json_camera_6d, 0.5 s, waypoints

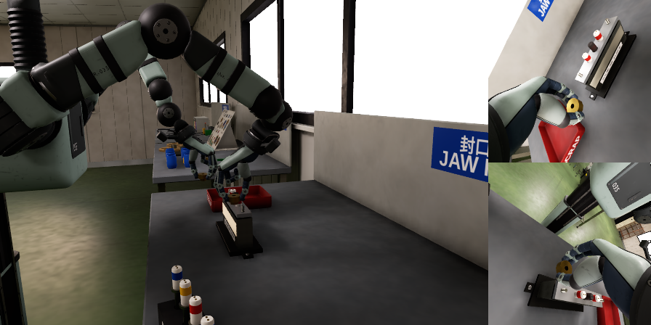R -22 74 813, 4 98 19, -99 1 15, 21, tips 12 22 104, 20 55 105, 5 57 105, -8 36 47. L -118 37 1066, 2 98 20, -100 0 10, 22, tips 12 -19 104, 20 -53 106, 5 -54 106, -9 -36 47. Base. Camera 1231, -3 -98 -18
{"right": {"position": [-0.022, 0.074, 0.813], "rotation": [-0.145, 0.195, -0.970, -0.989, 0.011, 0.150], "gripper": 0.021, "thumb": [0.012, 0.022, 0.104], "index": [0.020, 0.055, 0.105], "middle": [0.005, 0.057, 0.105], "ring": [-0.008, 0.036, 0.047]}, "left": {"position": [-0.118, 0.037, 1.066], "rotation": [-0.097, 0.200, -0.975, -0.995, -0.004, 0.099], "gripper": 0.022, "thumb": [0.012, -0.019, 0.104], "index": [0.020, -0.053, 0.106], "middle": [0.005, -0.054, 0.106], "ring": [-0.009, -0.036, 0.047]}, "base": [0.000, 0.000, 0.000]}

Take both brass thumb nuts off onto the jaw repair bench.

{"right": {"position": [-0.042, 0.092, 0.775], "rotation": [-0.794, 0.149, -0.589, -0.606, -0.127, 0.785], "gripper": 0.007, "thumb": [0.013, 0.035, 0.100], "index": [0.019, 0.048, 0.103], "middle": [0.005, 0.050, 0.103], "ring": [-0.008, 0.035, 0.048]}, "left": {"position": [-0.146, 0.112, 1.100], "rotation": [-0.469, 0.181, -0.864, -0.883, -0.073, 0.464], "gripper": 0.006, "thumb": [0.013, -0.033, 0.100], "index": [0.018, -0.046, 0.103], "middle": [0.005, -0.047, 0.102], "ring": [-0.009, -0.036, 0.047]}, "base": [0.000, 0.000, 0.000]}
